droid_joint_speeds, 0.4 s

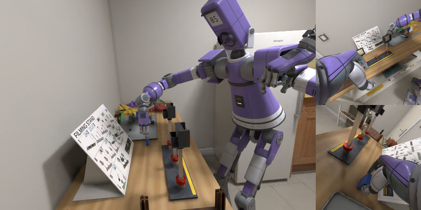R joints 86 60 -80 86 107 -48 -53, 512 -247 859, 0 0 -100, 42 91 0, 27, tips 15 19 125, 16 77 126, 6 43 74, -10 40 66. L joints 18 65 60 135 117 -105 19, 259 294 1163, -13 -22 -97, -86 50 0, 29, tips 15 -16 124, 15 -78 125, 7 -43 74, -10 -40 66. Torso joints 451. Base. Camera 858 626 1283, -43 -87 -25, -89 46 -6

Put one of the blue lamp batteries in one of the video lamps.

[0.00, 0.00, 0.00, 0.00, 0.00, 0.00, 0.00, 0.92, 0.000, 0.007, 0.000, 0.000, -0.018, -0.002, 0.000, 0.000, 0.000, 0.000, 0.000, 0.000, 0.00, 0.00, 0.00, 0.00, 0.00, 0.00, 0.00, 0.69, 0.000, 0.000, 0.000, 0.000, 0.000, 0.000, 0.000, 0.000, 0.000, 0.000, 0.000, 0.000, 0.000, 0.000, 0.000, 0.000]
